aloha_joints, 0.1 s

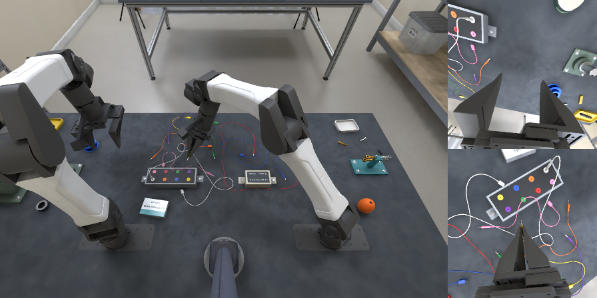R joints 45 53 52 74 61 64, 306 112 55, -34 35 -88, 37 90 22, 4. L joints -14 4 102 74 87 -12, 298 360 114, 0 -5 -100, -4 100 -5, 75. Head 0 54. Camera -87 0 635, 58 0 -81, 0 -100 0
[-0.245, 0.073, 1.780, 1.300, 1.524, -0.205, 1.00, 0.786, 0.923, 0.910, 1.299, 1.066, 1.122, 0.06, 0.001, 0.951]

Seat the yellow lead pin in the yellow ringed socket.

[-0.245, 0.073, 1.780, 1.300, 1.524, -0.205, 1.00, 0.832, 0.772, 1.084, 1.141, 1.126, 0.961, 0.04, 0.002, 0.951]
